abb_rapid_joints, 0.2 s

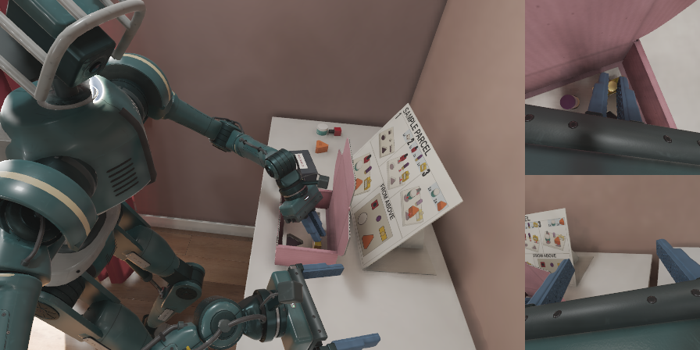R joints 41 70 -41 122 25 -30 -127, 556 -250 268, 92 34 -17, 35 -94 0, 110. L joints 43 26 -50 103 35 -72 -157, 544 52 72, 55 -34 -76, -53 -85 0, 12. Torso joints 367. Base. Camera 423 -553 764, -4 76 -65, 99 9 5
T_ROB_R: MoveAbsJ [40.5,70.0,-41.3,122.2,24.8,-30.2,-127.1], vmax, fine, tool0;
T_ROB_R: g_MoveTo 110.0;
T_ROB_L: MoveAbsJ [42.8,25.9,-50.2,103.4,35.0,-72.3,-157.3], vmax, fine, tool0;
T_ROB_L: g_MoveTo 12.4;
Set_torso [367.2];
Set_base [0.0,0.0,0.0];

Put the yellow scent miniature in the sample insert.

T_ROB_L: MoveAbsJ [42.2,26.0,-50.6,102.9,34.6,-71.1,-157.6], vmax, fine, tool0;
T_ROB_L: g_MoveTo 6.6;
